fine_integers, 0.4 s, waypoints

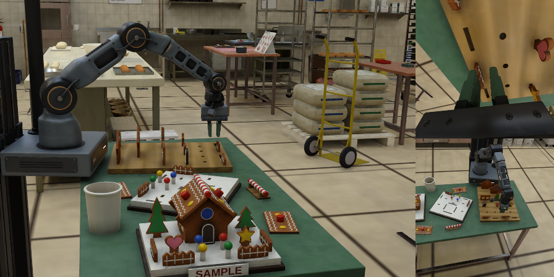R 575 191 99, 0 -1 -100, -100 -7 0, 19. Base. Camera 551 -1713 559, 0 97 -25, 100 0 1
57528,19051,9896,22956,-21387,107,1888,0,0,0

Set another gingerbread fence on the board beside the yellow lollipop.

59376,23167,7641,23390,-21078,74,1888,2,0,-3
